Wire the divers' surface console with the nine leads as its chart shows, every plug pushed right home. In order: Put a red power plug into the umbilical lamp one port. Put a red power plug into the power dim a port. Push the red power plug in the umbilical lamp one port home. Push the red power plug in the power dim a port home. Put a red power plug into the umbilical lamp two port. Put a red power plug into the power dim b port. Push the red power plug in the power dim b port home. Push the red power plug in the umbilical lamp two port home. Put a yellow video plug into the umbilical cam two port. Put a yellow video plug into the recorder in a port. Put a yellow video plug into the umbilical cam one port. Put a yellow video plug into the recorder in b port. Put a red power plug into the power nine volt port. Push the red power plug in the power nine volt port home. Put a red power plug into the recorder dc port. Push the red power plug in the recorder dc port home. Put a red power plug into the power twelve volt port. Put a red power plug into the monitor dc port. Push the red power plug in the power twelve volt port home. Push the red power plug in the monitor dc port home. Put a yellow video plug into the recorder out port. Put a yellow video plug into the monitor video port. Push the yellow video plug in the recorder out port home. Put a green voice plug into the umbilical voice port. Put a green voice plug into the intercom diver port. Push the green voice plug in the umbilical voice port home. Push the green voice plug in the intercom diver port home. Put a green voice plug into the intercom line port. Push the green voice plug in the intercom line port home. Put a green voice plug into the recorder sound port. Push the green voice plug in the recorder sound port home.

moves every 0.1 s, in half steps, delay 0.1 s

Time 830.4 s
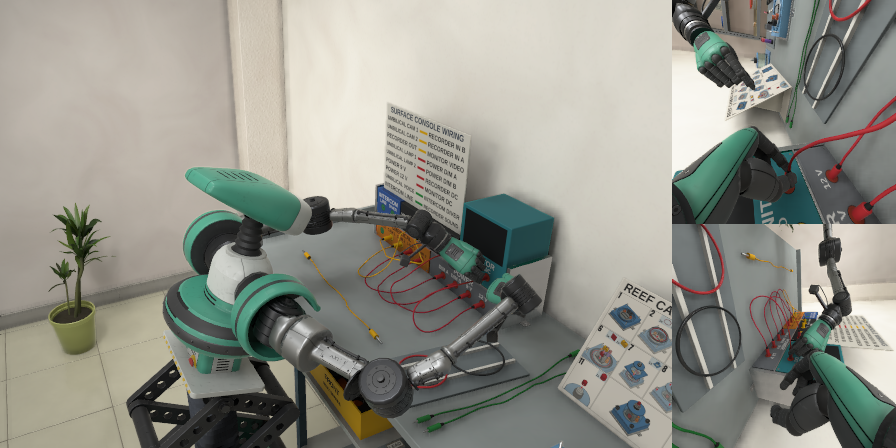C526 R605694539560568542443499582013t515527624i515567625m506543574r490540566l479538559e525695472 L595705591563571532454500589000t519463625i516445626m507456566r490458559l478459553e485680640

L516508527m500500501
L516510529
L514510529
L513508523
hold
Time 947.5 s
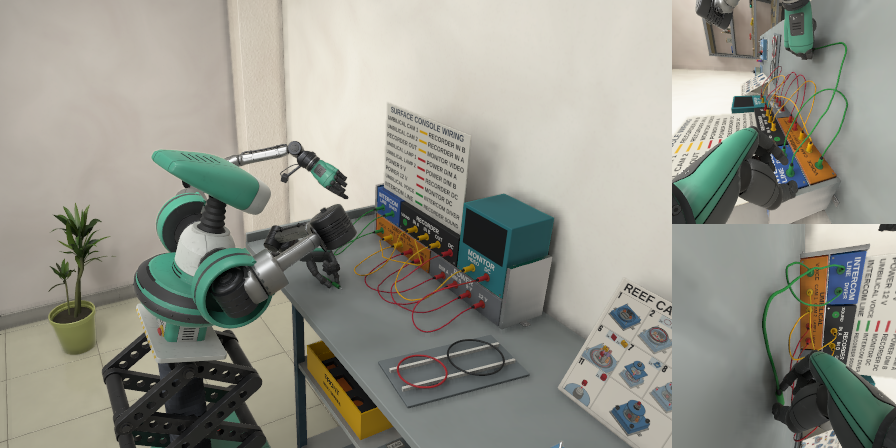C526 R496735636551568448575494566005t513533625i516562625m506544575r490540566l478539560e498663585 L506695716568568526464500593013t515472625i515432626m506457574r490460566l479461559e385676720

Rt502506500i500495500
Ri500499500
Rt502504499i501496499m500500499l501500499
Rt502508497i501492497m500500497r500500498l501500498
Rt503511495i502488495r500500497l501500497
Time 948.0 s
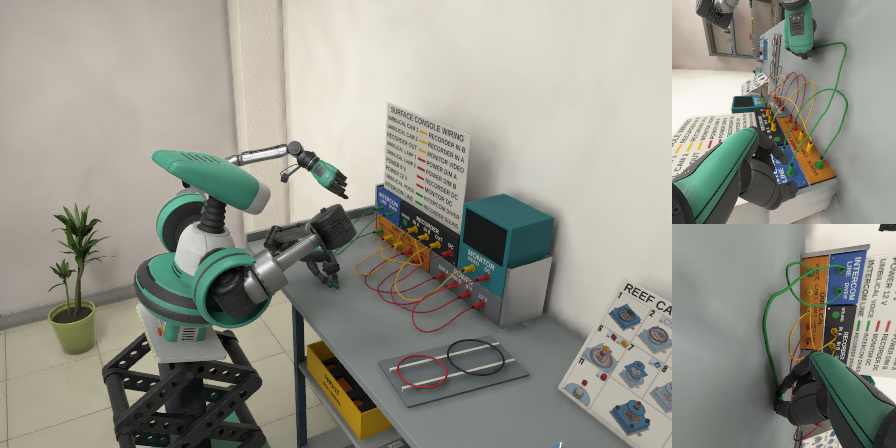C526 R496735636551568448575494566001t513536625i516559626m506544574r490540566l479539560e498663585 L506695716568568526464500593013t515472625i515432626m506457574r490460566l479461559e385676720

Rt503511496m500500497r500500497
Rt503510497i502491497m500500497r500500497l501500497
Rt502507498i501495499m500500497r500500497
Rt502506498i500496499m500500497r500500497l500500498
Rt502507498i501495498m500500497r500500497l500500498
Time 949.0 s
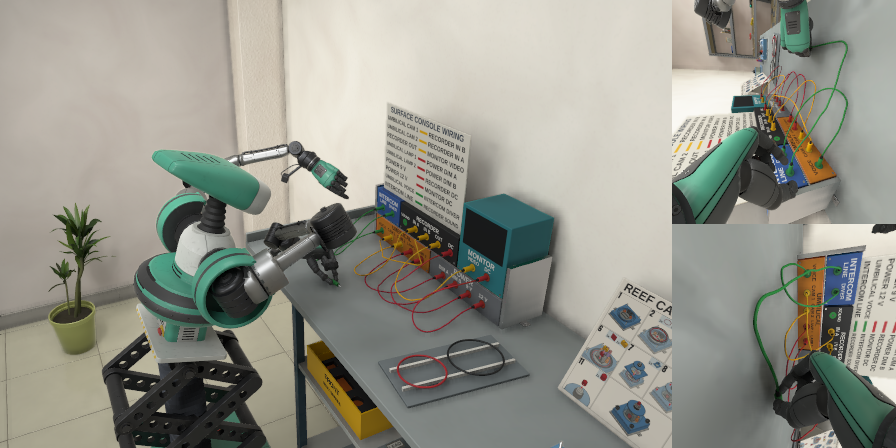C526 R496730637552568448574494567000t514536625i516558626m506544565r490541559l479540553e497659583 L506695717568569526464500593013t515472625i515432626m506457574r490460566l479461559e386676720

R492426502498474501500m500500501e481432455 L504498501
R501426504498466501500e494450441
R513434509498464501500e503468437 L504500501
R524442518498464501500t500506498i500494498e511482437
R535450529498464501500t501508497i501493497m500500499e521504442 L505500503
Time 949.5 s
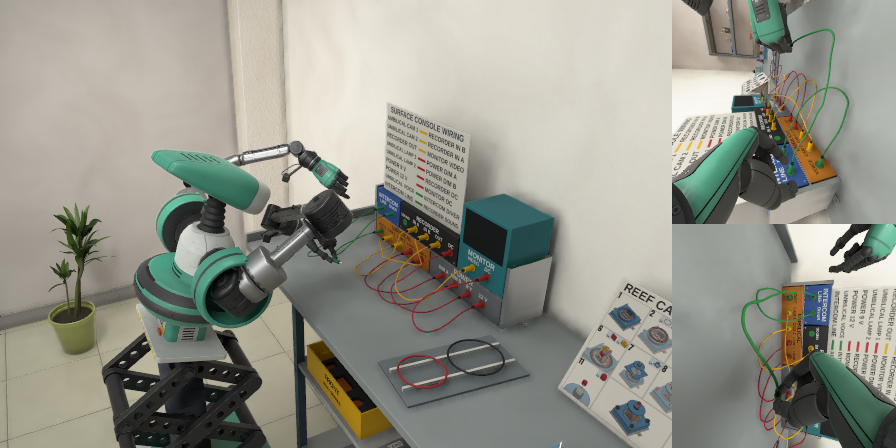C526 R497711640564568463554495584000t514536625i516558626m506544566r490542558l479541553e496647568 L507695717568568526464500593013t515472625i515432626m506457574r490460566l479461559e387675720

R542456538498464501500t501509497i501491497m500500498r500501499l500501499 L505498503
R546460539498464501500t501510497r500501498 L504500501
R547462541500462500500t501511496i501490496m500500498l500501499 L504498501
R549466540500462500500t502513496i502488496l500500499 L502498501
R551474542498462501500 L504498501
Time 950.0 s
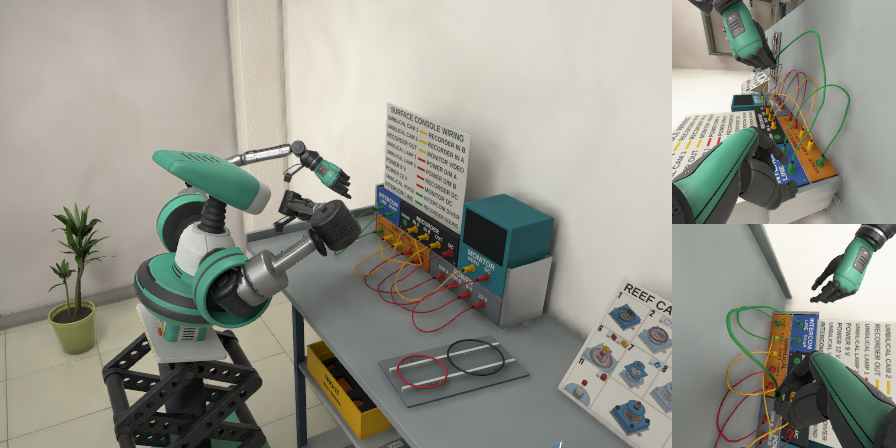C526 R509700651572567485523497597000t513536624i516558625m506545564r490543557l478542552e501651556 L508695718568568526464500593013t515472625i515432626m506457574r490460566l479461559e388675720

R552482544498464501500i502489496e515520473 L505500503
R552492545500464500500t502512496r500501499e512518482 L505500503
R554498545500462500500 L503498503
R555504547498462501500 L504498501
R557508546498462501500 L504498501
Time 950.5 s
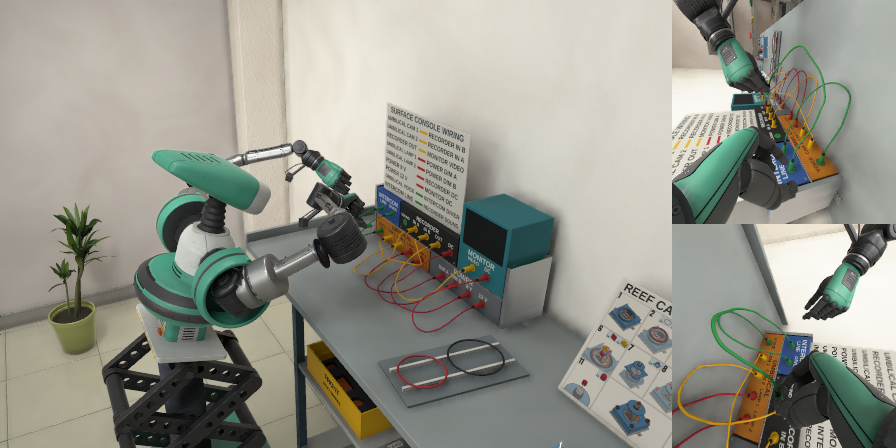C526 R523696664574567509490499599000t513537624i516557625m506545563r490543556l478541551e505657553 L509695718568568526464500593013t515472625i515432626m506457574r490460566l479461559e389675720

R557514546498462501500 L504500501
R558522542500462500500 L502500501
R554528537500466500500e513536517 L502498501
R551532527500470500500e513538515 L502498501
R546526522499478498500 L502498501
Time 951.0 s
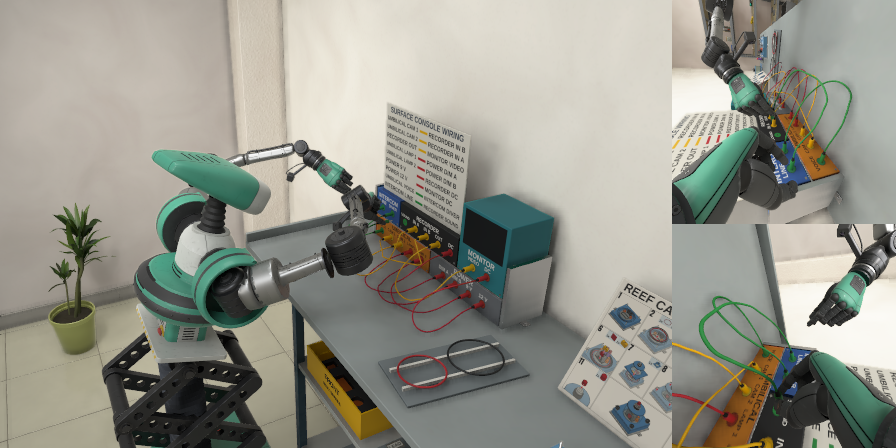C526 R537701675568567531459500591000t513537624i516557625m506545563r490543556l478541551e508666556 L511695719568568526464500593013t515472625i515432626m506457574r490460566l479461559e390675720

R536516519
R523506514 L502500499
R510500506t502510497i501491497
Rt502506498i501495498
Rt502505499i501496499m500500501r500499501l501500501
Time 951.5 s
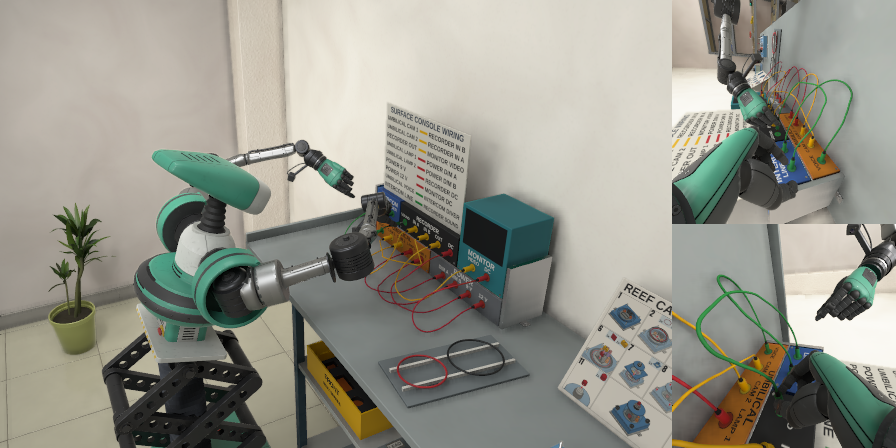C526 R544704679566567535453500588000t513537624i516558625m506545563r490543556l478541551e509670560 L511695719568568526464500593013t515472625i515432626m506457574r490460566l479461559e391675720

Rr500499502
R501500502501500502500i500495499m500500502
R505500503499500504500l500499501
R505500505498500507500
R506498507496500507500
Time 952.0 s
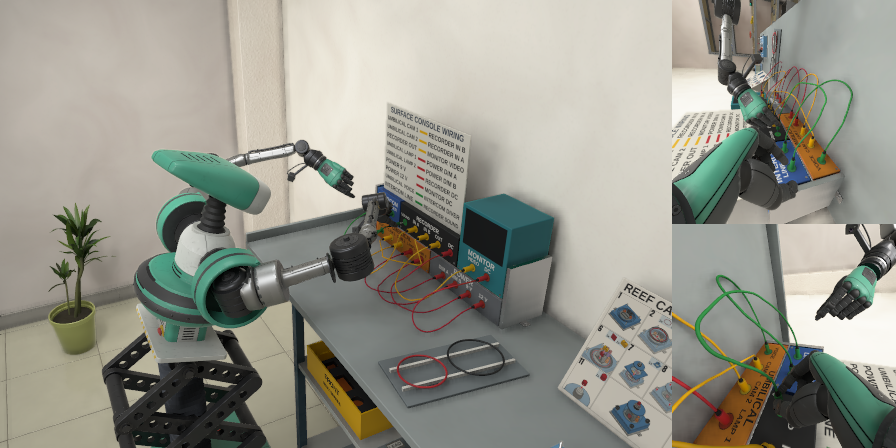C526 R545705679564568535453500588000t514536624i516558626m506544565r490542558l478541552e509671561 L511695719568568526464500593013t515472625i515432626m506457574r490460566l479461559e391675720

R505500505497500505500
hold
hold
hold
R500496500
R500496500498500501500
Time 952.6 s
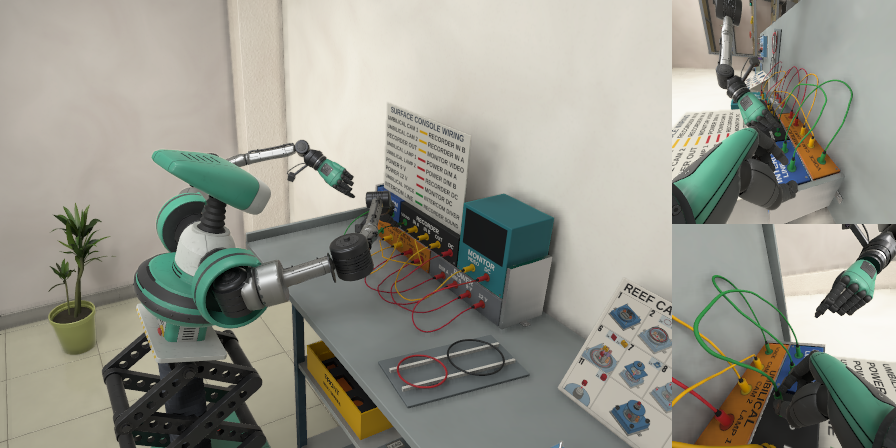C526 R546705680562571534453500588000t514536624i516558626m506545565r490542558l478540553e509672563 L511695719568568526464500593013t515472625i515432626m506457574r490460566l479461559e391675720

R500496500
hold
hold
hold
R500500500501498502500t500505498m500500501r500500501l501500501
R502500501501496502500
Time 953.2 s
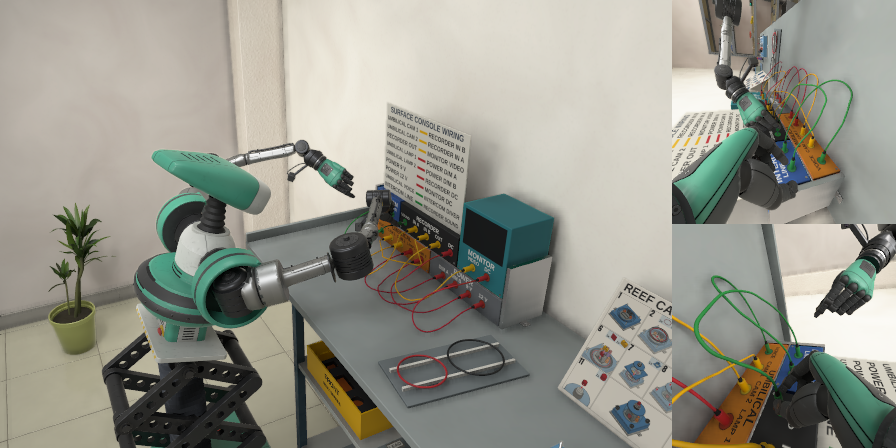C526 R546704680562571533452500588000t514536624i516558626m506544565r490542558l478540553e509672563 L511695719568568526464500593013t515472625i515432626m506457574r490460566l479461559e391675720

R507500504 L500498500
R508498506
R505498503
hold
R502500499
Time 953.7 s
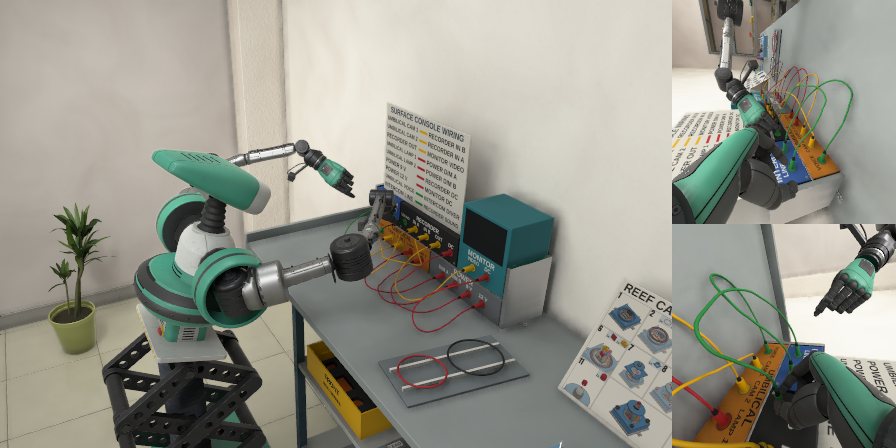C526 R547704681561571534451500587000t513536624i516558626m506544566r490542559l479540554e509673564 L511695719568568526464500593013t515472625i515432626m506457574r490460566l479461559e391675720

hold
hold
Rt500506498i501493497l500500499
Rt501509497i502491496m500500499r500500499l500501499
R502500501t501511496i502490496m500500498r500500498
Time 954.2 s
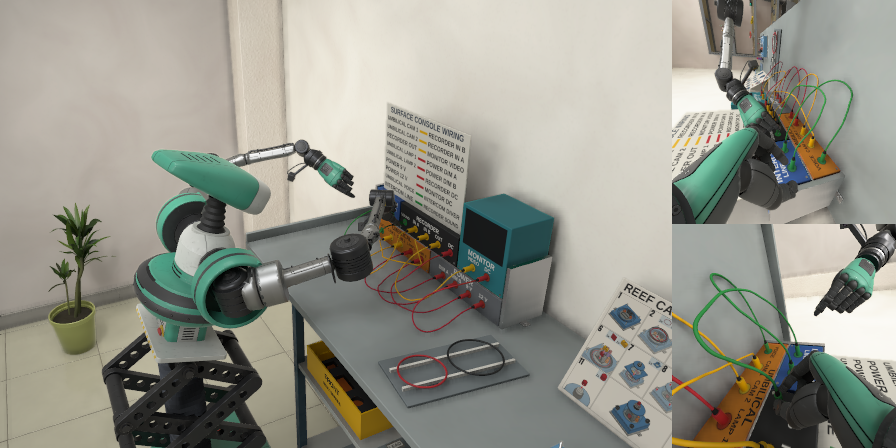C526 R547704681561571534451500587000t514536624i516557625m506544566r490542559l478540553e509674564 L511695719568568526464500593013t515472625i515432626m506457574r490460566l479461559e391675720

R504500501500498500500t501509498i501493498r500501498l500501499
R504500501i501492498m500500498
R507500502t500511497i501489497l500500499
R507500502t501513495i502487495r500500499 L500500500
R507500502t501515494i503485494
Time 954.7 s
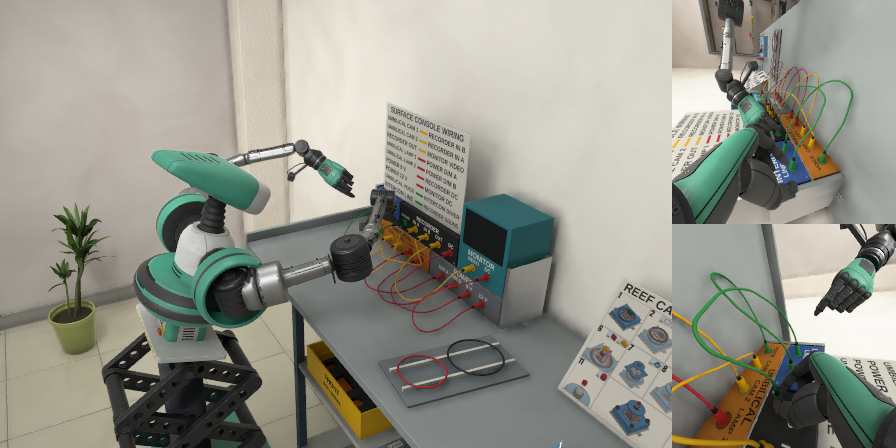C526 R548704681560572535450500587000t514537624i516557625m506545563r490543557l478542552e509674565 L511695719568568526464500593013t515472625i515432626m506457574r490460566l479461559e391675720

Rt501517493i503484493
Rt501519493i503483493
hold
hold
R504500501500498500500
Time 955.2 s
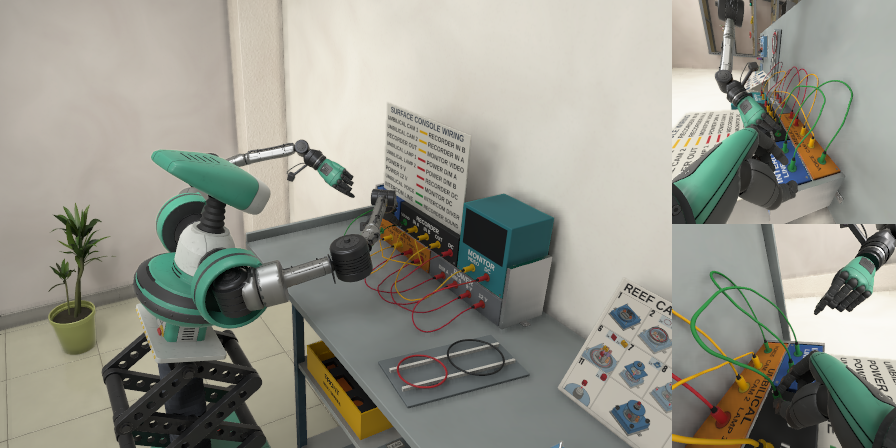C526 R548704681561571535450500587000t515537624i520557625m506545563r490543556l478541551e509674565 L511695719568568526464500593013t515472625i515432626m506457574r490460566l479461559e391675720

Rt500509497i499490496
R502502501t500499500i499500500
R501500502t500499500i500501500
R501500502t500499500i501501500
R498500501t500498500i501502500
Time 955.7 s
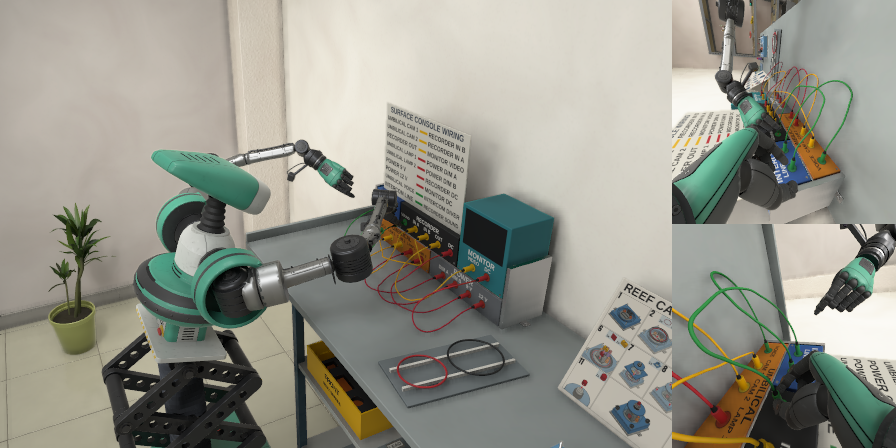C526 R549704682560572535450500586001t515536624i519558625m506545563r490543556l478541551e509675565 L511695719568568526464500593013t515472625i515432626m506457574r490460566l479461559e391675720

R496498499t500495500i498504500m500499504r500499502l500499501
R493498496500502500500i497504500m500500506r500498506l501497503
R488498493499504498500i497503500m500500506r500499505l501498505
R485502492501506498500t500498500i497502500m500500506r500499503e498478484
R488508493i499501500m500500502r500500502l500500503e499484488
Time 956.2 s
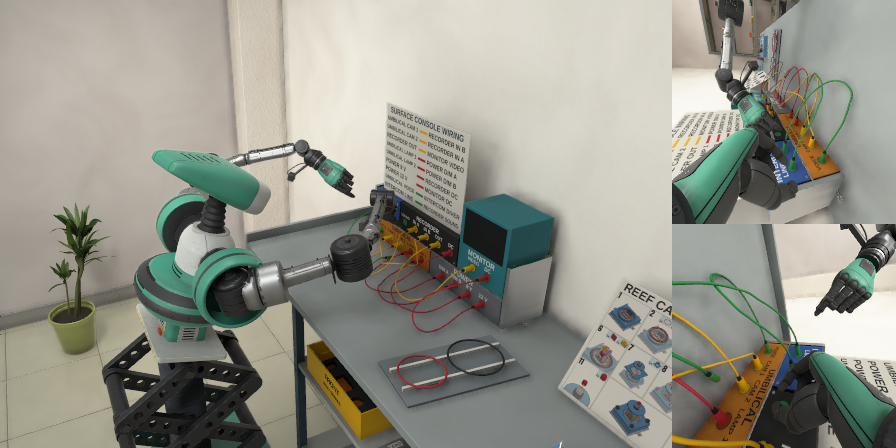C526 R547704681561571534451500587007t515531624i517563625m506544570r490541561l479539555e509672563 L511695719568568526464500593013t515472625i515432626m506457574r490460566l479461559e391675720

R493508496500502500500t500499501i499500500m500500502r500500502e501498496
Rm500500502r500500502l500500502e499500498
Rr500500502
Rm500500502r500500502l501500502
hold
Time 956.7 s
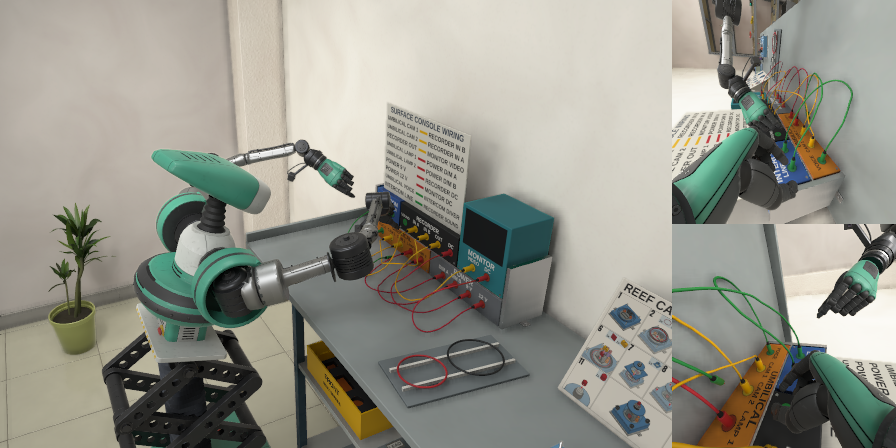C526 R546706680562571534453500588009t515530625i515564625m506544573r490541564l478539558e509671563 L511695719568568526464500593013t515472625i515432626m506457574r490460566l479461559e391674720

R497494497t500497500i499503500r500499501 L500500494500496500500t500494500i500507500
R492484494 L503500481500488500500
R483470490i500502500 L503500468500476500500t500493500i500507500
R473460487 L505500457500468500500t500494500i501507500
R467456478 L505502453498464501500t500494500i501507500
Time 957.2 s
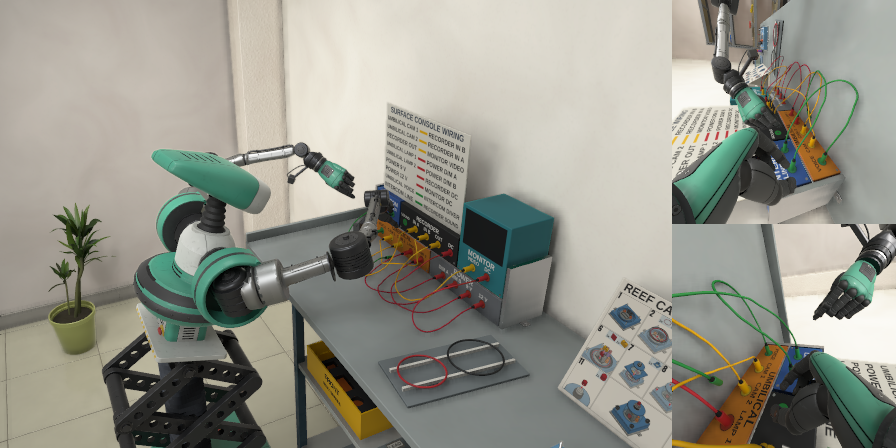C526 R543702679562571534452500588013t514527625i515566625m507544574r490540566l479539560e509669560 L512695714564569534453500588002t515466625i516440626m506457574r490460566l479461559e389672720

R463458471500502500500 L507502450498464501500t500494499i501507499e503462489
R469464465 L509502450498464501500t500495499e513458486
R486476458 L509502450498464501500t500494498i501507498m500500499r500500499e521466488
R500486456502500499500 L509502450498462501500t501490496i502511496m500500497r500500497l500500498e532474489
R506492457 L509500450498462501500t501491497e541470484
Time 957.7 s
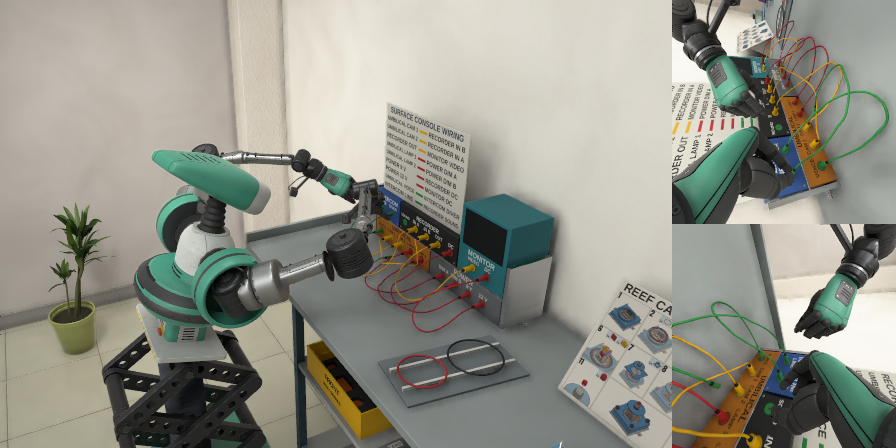C526 R537693670563570533453500588013t514527625i515566625m507544574r490540566l479539560e508665550 L513696702549570552427500569000t515459624i517448626m506457574r490460566l479461559e393663716

R510494456 L509502452498462501500t500497499i500504499m500500497r500500497l500500497e546464479
R512494455 L510500454500464500500m500500497r500500497e551460473
R512494455499500498500 L510500454500464500500m500500497l500500498
R510494456 L509500452498462499500r500499498l500499498
R510496456e495506462 L507504452498462501500l500499499
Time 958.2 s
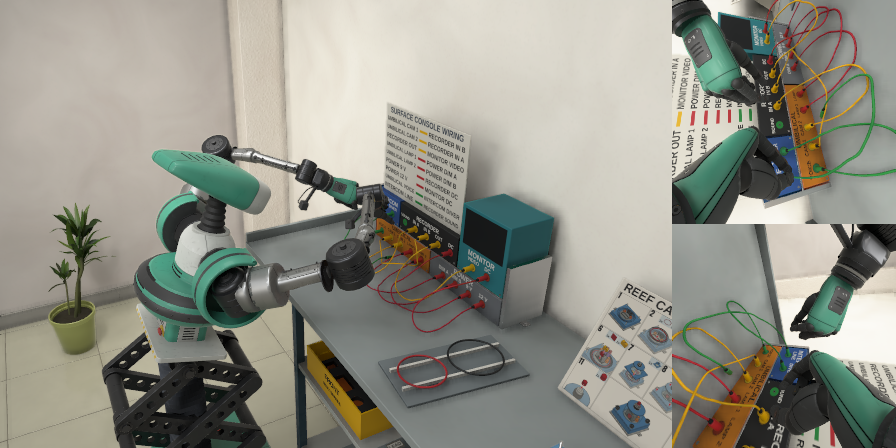C526 R539691658564569534453500588013t514527625i515566625m507544574r490540566l479539560e508666539 L515697690529570565409500541000t515459624i517448626m506457569r490460561l479460555e407654709

R512496455e493504460 L509502452498464501500i501504499
R510496456e493506460 L510502454498464501500
R510496456500500500500e494510464 L510502454498464501500
R510494456e492508465 L510508454500464500500
R510498456500500500500e492512465 L508528454498464501500t500497499
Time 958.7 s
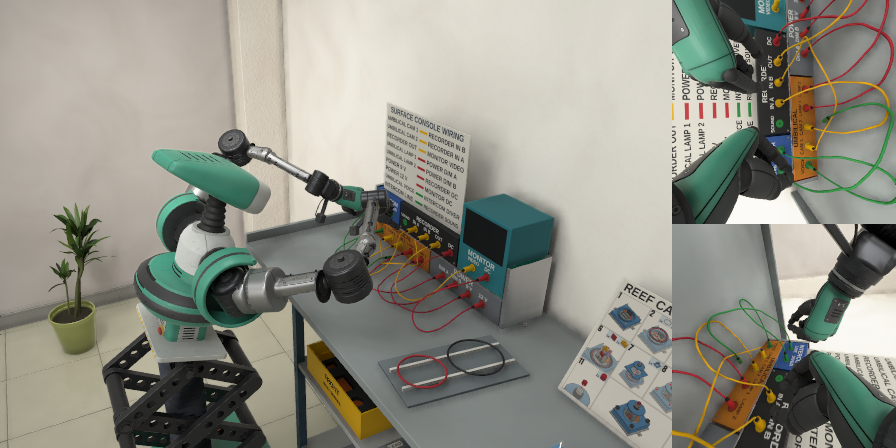C526 R542690646564569534453500588013t514527625i515566625m507544574r490540566l479539560e506668528 L517698678506571570400500508000t515459624i517448626m506457568r490459560l479460555e424647696

R511494457e490510463 L508542462498470501500
R511494457 L506558476500480500500i500503499
R511494457 L501568489501490502500e532518483
R511494457 L499568496e524518491
R509494460499500498500 L499562498500500500500e518520499
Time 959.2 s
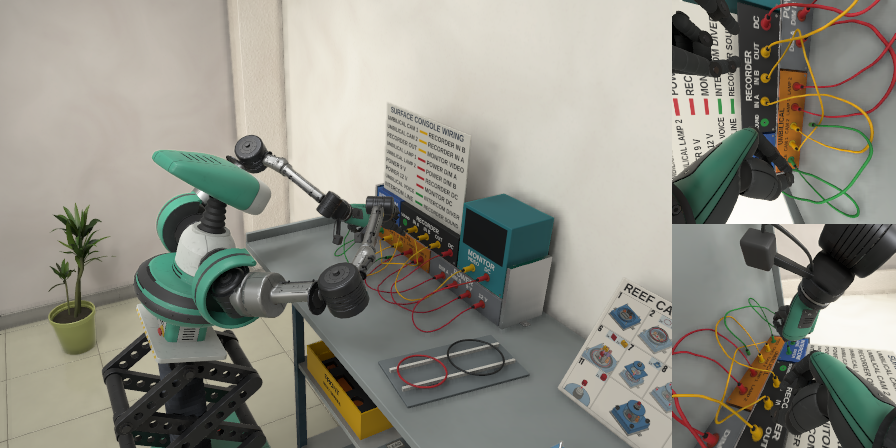C526 R545689635564569534453500588013t514527625i515566625m507544574r490540566l479539560e503671519 L517712671491572569401499488000t515460624i517449625m506457568r490459560l479460555e435650688

R507496467 L500556500i501502499e515520502
R504498478 L499550504
L498546507i501501500
R499500498 L498544509t500497499i500499500m500500502r500500502l500501502
L498540509t500496499
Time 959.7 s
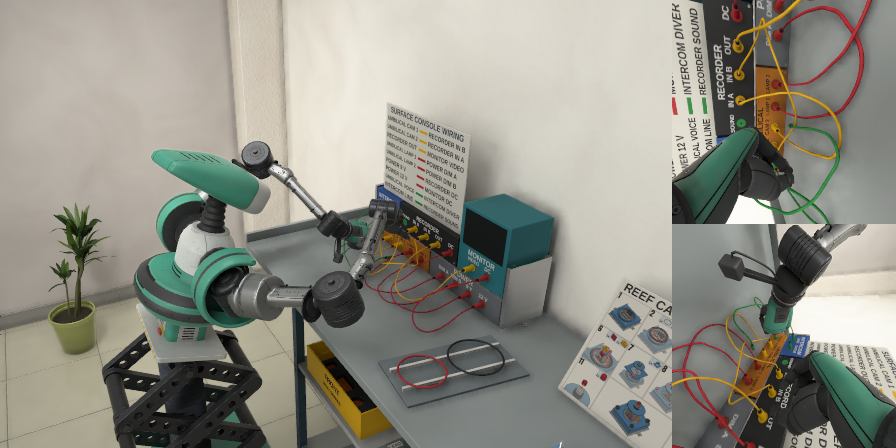C526 R547689629565568534453500588013t514527625i515566625m507544574r490540566l479539560e501672516 L517726672492572569401500488000t515461624i518449625m506457568r490459561l479460555e439656689

L498536507t500495498i500502499m500500501
L499530504t500496499i500499500
L496522499t500497499m500500501e507504494
L488514495i500499500r500500501l501500501
L480508489
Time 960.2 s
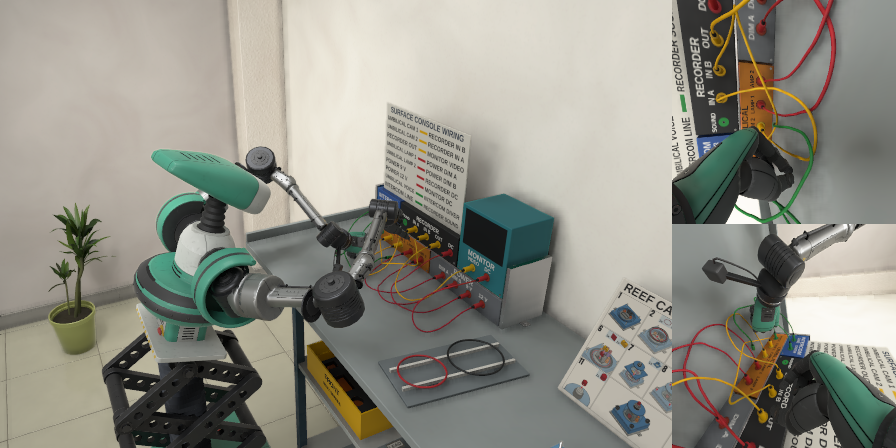C526 R547689629565568534453500588013t514527625i515566625m507544574r490540566l479539560e501673516 L516734673492572569401500488000t514461624i518450625m506457570r491459562l478461556e440658689

L477504484m500500501
L474500480t501492497i501505498
L471500477t502486495i502510495m500500498r499500498l500499498
L469500478t502483494i502513494m500500497r499500497l500500498
L467502478m500500497l500500498
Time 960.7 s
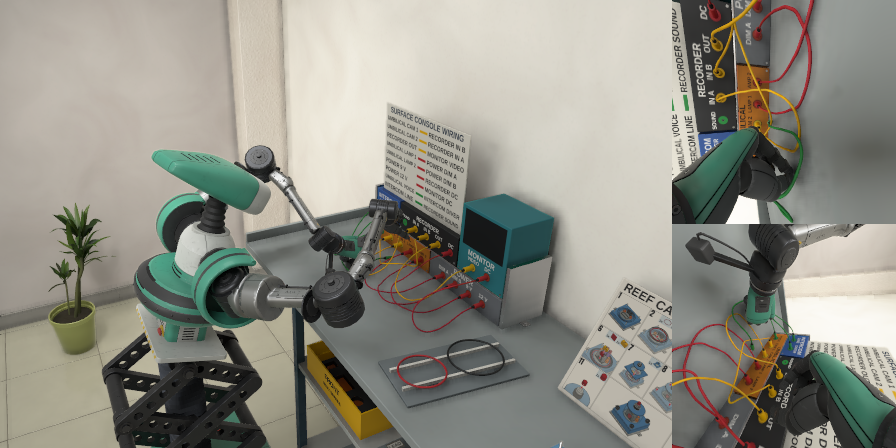C526 R547689629565568534453500588013t514527625i515566625m507544574r490540566l479539560e501673516 L510735668492572569401500489000t514461624i519452625m506457570r490459562l479460556e440657689

L464504477m500500497r500500497l500500498
L465506479m500500497l500499498e500494494
L468504482m500500497r500499497l500499498e498490494
L466504483m500500497l500499498
L467504485t506488497m500499498r500499498l500499498
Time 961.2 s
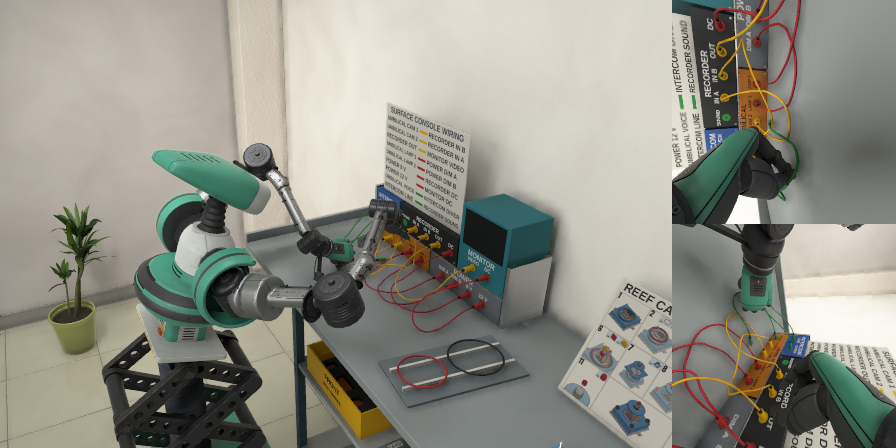C526 R547689629565568534453500588013t514527625i515566625m507544574r490540566l479539560e501672516 L502734663492572569401500489000t511455622i522459622m506457565r490459558l478459553e439655688

L469504486m500499498r500499498
L472504489m500499499
L473504491t506488496i498505497r500499499
L474504491
L476504490500500500500i499507497
